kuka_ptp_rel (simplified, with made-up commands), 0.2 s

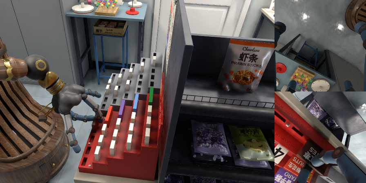R joints 56 75 -117 112 31 -53 -22, 721 -215 49, 56 12 -82, -19 98 2, 195, tips 0 -142 158, -12 0 157, 0 140 160, -30 1 185. L joints -9 100 80 117 -104 -95 -20, 426 613 404, 0 0 -100, 0 -100 0, 195, tips 0 110 179, 110 0 179, 0 -110 179, -110 0 179. Torso joints 381. Camera 1040 -727 665, -21 75 -62, 96 29 4

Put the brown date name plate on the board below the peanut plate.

R: PTP_REL {A1 0.26, A2 -0.44, A3 -0.21, A4 -0.45, A5 -0.18, A6 0.75, A7 -0.11}
